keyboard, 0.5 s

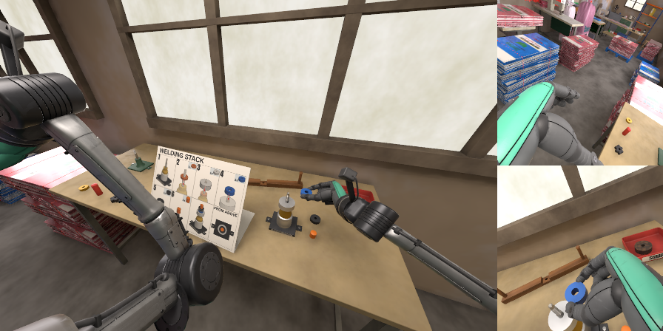R 194 374 413, -63 54 56, 66 0 75, 20, tips 15 20 125, 15 66 126, 7 45 63, -10 42 56, -22 41 51. L -422 142 289, -42 60 68, 85 0 53, 96, tips 15 12 123, 21 -106 124, 4 -106 125, -13 -107 122, -28 -104 102. Base. Camera 567, -1 54 84, 100 1 0

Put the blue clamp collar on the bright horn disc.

R> a18 r1 w5 q1 x15
